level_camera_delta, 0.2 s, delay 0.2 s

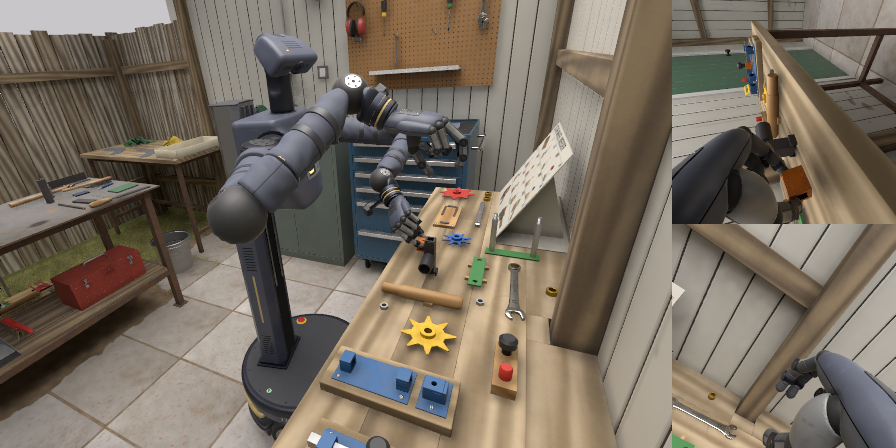R 191 196 650, 39 92 -8, 82 -39 -42, 43, tips 15 18 124, 24 75 125, 6 76 125, -10 40 66, -21 39 60. L 199 463 839, 72 61 -34, 41 1 91, 15, tips 15 -26 125, 15 -66 125, 6 -45 63, -10 -43 56, -22 -42 50. Base. Camera 508, -3 42 90, 100 8 0

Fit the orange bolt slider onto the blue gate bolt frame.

R500500500t500500500i500499500m500499500r500500500l500500500 L500510500500500500486t501485497i502514496m500500500r500500500l500500500 B500500500
